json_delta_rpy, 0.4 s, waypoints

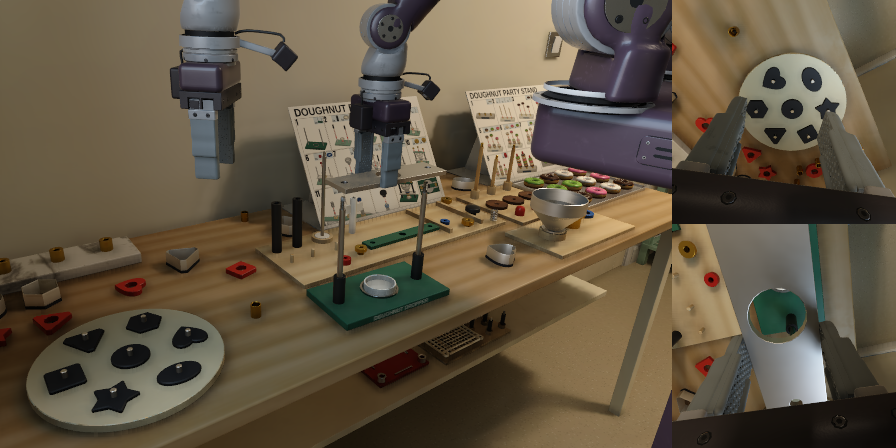R 362 206 236, 0 -1 -100, -97 23 0, 58. L 406 480 296, 0 1 -100, -64 77 0, 61. Base. Camera -142 841 480, 63 -68 -38, -72 -69 3

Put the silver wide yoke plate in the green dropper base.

{"right": {"position": {"x": -2.3, "y": 2.7, "z": -5.9}, "rotation": {"roll": 0.5, "pitch": -0.3, "yaw": 0.0}, "grip": 0.49}, "left": {"position": {"x": 0.1, "y": -0.4, "z": 0.1}}, "base": {"forward": 0.2, "left": 0.2, "turn_left": 0.0}}
